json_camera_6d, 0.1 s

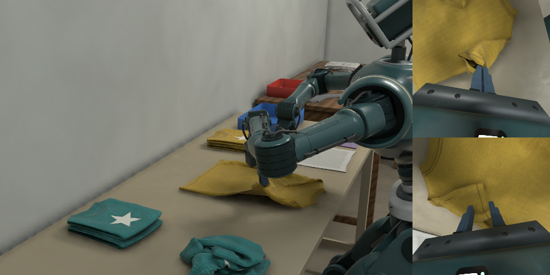R 263 112 1740, 0 95 30, -97 7 -22, 34. L 171 128 1533, 14 82 55, 46 44 -77, 2. Base. Camera 676, 0 -95 -30
{"right": {"position": [0.263, 0.112, 1.740], "rotation": [0.228, 0.291, -0.929, -0.974, 0.070, -0.217], "gripper": 0.034}, "left": {"position": [0.171, 0.128, 1.533], "rotation": [0.876, -0.360, 0.320, 0.462, 0.439, -0.770], "gripper": 0.002}, "base": [0.000, 0.000, 0.000]}

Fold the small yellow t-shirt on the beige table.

{"right": {"position": [0.262, 0.115, 1.741], "rotation": [0.229, 0.291, -0.929, -0.974, 0.069, -0.218], "gripper": 0.034}, "left": {"position": [0.171, 0.128, 1.533], "rotation": [0.876, -0.360, 0.321, 0.462, 0.440, -0.770], "gripper": 0.002}, "base": [0.000, 0.000, 0.000]}
